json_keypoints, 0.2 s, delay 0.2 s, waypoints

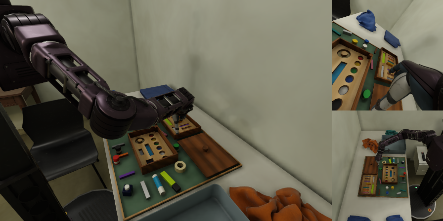R 425 -359 158, 0 0 -100, 72 69 0, 60, tips 13 -11 103, 13 88 104, 5 37 63, -9 33 56, -18 33 50. Base. Camera -45 -729 573, 64 59 -49, 66 -75 -3
{"arm": {"points": [424.7, -359.5, 278.5, 395.8, -387.2, 158.4, 453.5, -331.6, 158.5], "thumb": [12.7, -10.6, 103.2], "index": [12.7, 87.5, 104.3], "middle": [5.1, 36.7, 62.7], "ring": [-8.6, 33.3, 55.9], "little": [-18.0, 32.9, 50.5]}, "base": [0.0, 0.0, 0.000]}

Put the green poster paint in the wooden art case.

{"arm": {"points": [425.6, -360.4, 239.5, 402.9, -380.8, 119.5, 447.1, -338.6, 119.5], "thumb": [12.8, 3.6, 104.4], "index": [12.7, 73.5, 105.6], "middle": [5.2, 37.1, 62.9], "ring": [-8.6, 33.1, 55.8], "little": [-17.8, 32.9, 50.5]}, "base": [0.1, 0.1, 0.000]}
